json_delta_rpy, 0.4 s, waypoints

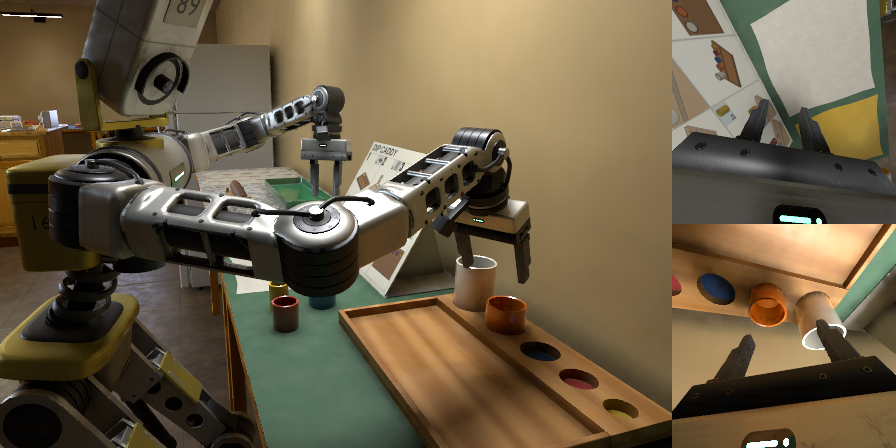R 619 -142 127, 30 24 -92, -62 78 0, 84. L 387 269 172, -4 -10 -99, -90 43 0, 41. Base. Camera 283 -836 399, 11 96 -27, 99 -12 0

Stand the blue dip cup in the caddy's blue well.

{"right": {"position": {"x": -122.0, "y": 75.0, "z": -4.8}, "rotation": {"roll": -0.2, "pitch": 0.6, "yaw": -15.3}}, "left": {"position": {"x": -0.1, "y": -0.1, "z": 0.0}}, "base": {"forward": -0.1, "left": 0.0, "turn_left": 0.0}}
